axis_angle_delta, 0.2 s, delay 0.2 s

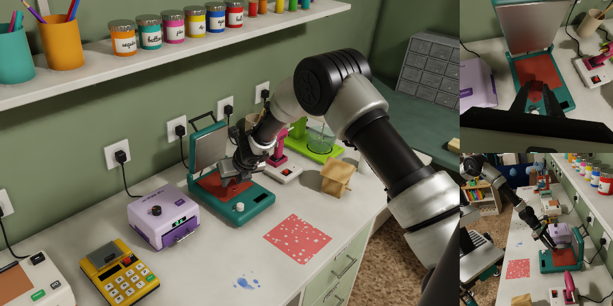R 653 315 108, 54 18 -82, 33 -94 1, 35. Camera -276 331 843, 83 -1 -56, 1 -100 2

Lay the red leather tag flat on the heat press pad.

position: 5.9 1.9 -2.8; rotation: 0.86 -0.05 -0.50 1.0; gripper: 2.6
